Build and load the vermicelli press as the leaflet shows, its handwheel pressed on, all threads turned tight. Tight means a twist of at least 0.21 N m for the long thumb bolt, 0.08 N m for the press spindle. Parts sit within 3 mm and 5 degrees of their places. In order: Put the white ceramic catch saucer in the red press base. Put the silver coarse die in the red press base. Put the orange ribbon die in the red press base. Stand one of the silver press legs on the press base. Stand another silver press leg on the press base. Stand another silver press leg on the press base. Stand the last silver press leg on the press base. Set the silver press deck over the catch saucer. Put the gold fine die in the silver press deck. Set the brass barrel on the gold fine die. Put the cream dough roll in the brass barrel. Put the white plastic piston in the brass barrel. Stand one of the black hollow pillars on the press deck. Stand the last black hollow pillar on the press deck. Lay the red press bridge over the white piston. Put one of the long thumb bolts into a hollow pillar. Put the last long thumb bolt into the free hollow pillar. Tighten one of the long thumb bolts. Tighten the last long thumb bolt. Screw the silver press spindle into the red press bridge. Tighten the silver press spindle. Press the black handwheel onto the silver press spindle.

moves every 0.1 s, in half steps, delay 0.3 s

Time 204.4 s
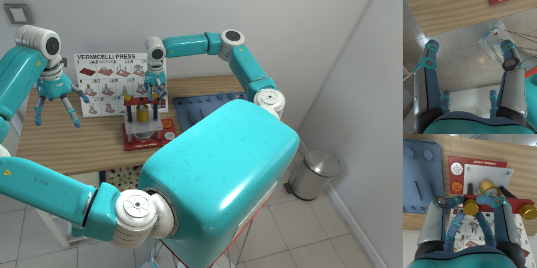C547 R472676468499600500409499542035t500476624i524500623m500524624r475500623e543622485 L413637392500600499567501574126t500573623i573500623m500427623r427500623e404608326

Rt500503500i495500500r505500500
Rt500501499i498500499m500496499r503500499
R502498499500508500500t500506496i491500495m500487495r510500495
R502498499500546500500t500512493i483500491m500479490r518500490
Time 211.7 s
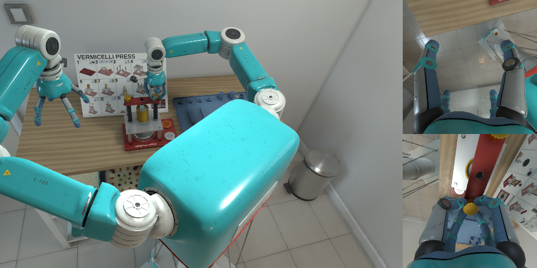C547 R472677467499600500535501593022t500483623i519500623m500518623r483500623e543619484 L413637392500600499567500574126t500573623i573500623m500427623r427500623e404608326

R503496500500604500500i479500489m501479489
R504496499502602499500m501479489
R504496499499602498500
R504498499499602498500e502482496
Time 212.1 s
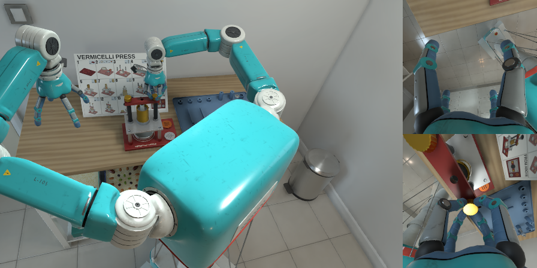C547 R472677467500600499586501552022t500483623i518500623m500518623r484500623e543617484 L413637392500600499567500574126t500573623i573500623m500427623r427500623e404609326

R504496499500604500500
R504496499502604499500
R504498499499602498500
R503498500499604498500
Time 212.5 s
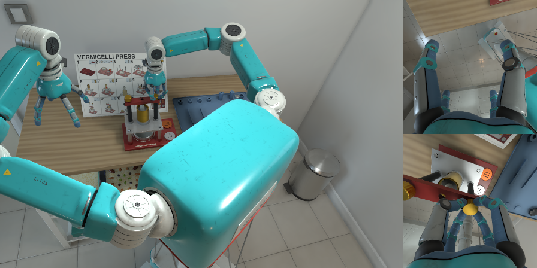C547 R472677467499600499595501470021t500483623i518500623m500518623r483500623e543615483 L413637392500600499567500574126t500573623i573500623m500427623r427500623e404608326

R504496499499604498500
R504496499500604500500
R503498500500580500500
R503498500500542500500
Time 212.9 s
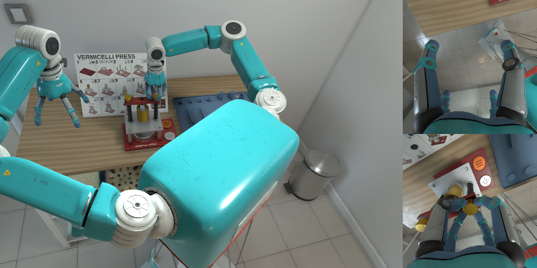C547 R472677467499600499548500412022t500484623i518500623m500518623r483500623e543612482 L413637392500600499567500574126t500573623i573500623m500427623r427500623e404608326

hold
R503498500500504500500
hold
hold
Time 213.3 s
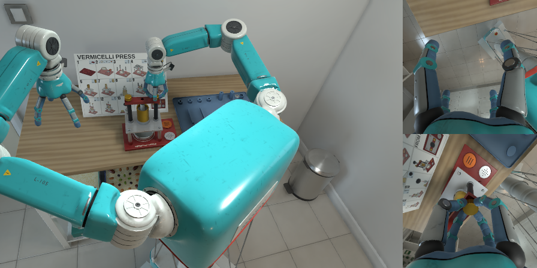C547 R472677467499600500505500400022t500484623i518500623m500519623r483500623e543610482 L413637392500600499567500574126t500573623i573500623m500427623r427500623e404608326

R502498499500504500500t500508496i489500495m501489495r511500495
Rt500499500i499500500m500499500r501500500
R503498500500504500500t500498500i501500500m500501500r499500500
R502494499500502500500t500497500i503500500m500502500r498500500
R502480499500490500500t500497499i504500499m500504499r497500499
R498466497500476500500t500492500i508500500m500508500r494500499
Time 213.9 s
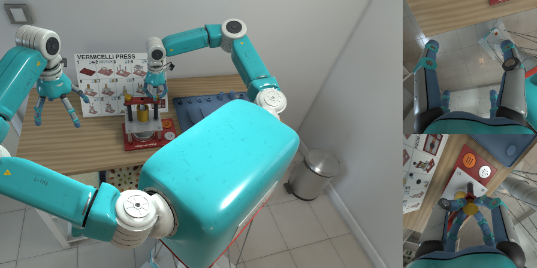C547 R472677467499600500504500400024t500482624i519500623m500520623r482500623e543610482 L413637392500600499567500574126t500573623i573500623m500427623r427500623e404608326

R481468491500468500500t500492500i506500500m500506500r492500499
R462480486500466500500t500495500r494500500
R451490484500464500500r497500500
R451496487500464500500
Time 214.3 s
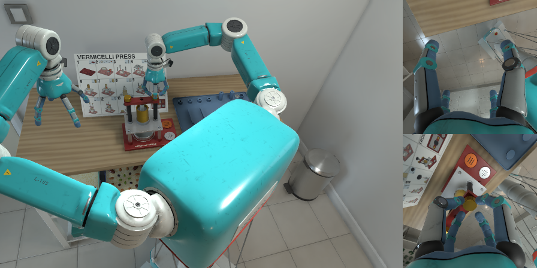C547 R471673467499600499515500401036t500476623i524500623m500525623r477500623e543609481 L414637392500600499567501574126t500573623i573500623m500427623r427500623e404609326

R452496485501464502500
R454496484501464502500
R451498484501464502500
R452498485500464500500
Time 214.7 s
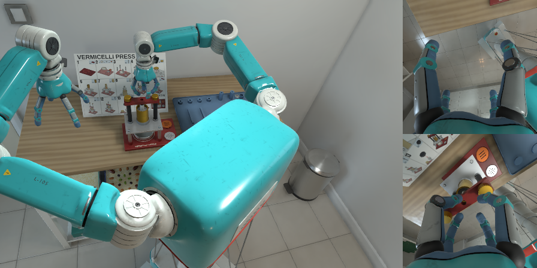C547 R461671464500600499540499408041t500473623i527500623m500527623r473500623e534611478 L413637392500600499567501574126t500573623i573500623m500427623r427500623e404608326

R452500485500464500500
R455506486501464502500
R470516490501470502500
R489520495501470502500
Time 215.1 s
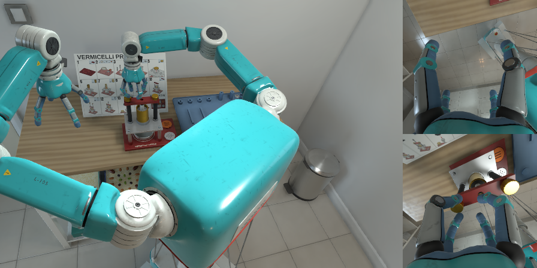C547 R450671462500600499563499423041t500473623i527500623m500527623r473500623e524614472 L413637392500600499567501574126t500573623i573500623m500427623r427500623e404608326

R500514500500444500500
R502504499500414500500
R500498497501400502500
R502496499501396502500
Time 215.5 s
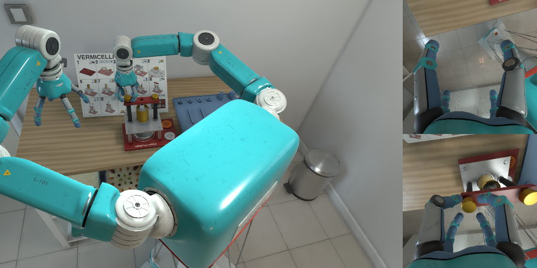C547 R445675460499600500581500442041t500473623i527500623m500527623r473500623e517617467 L413637392500600499567500574126t500573623i573500623m500427623r427500623e404608326

R503496500500396500500
R502498499500398500500
R500498497500396500500
R502496496500396500500
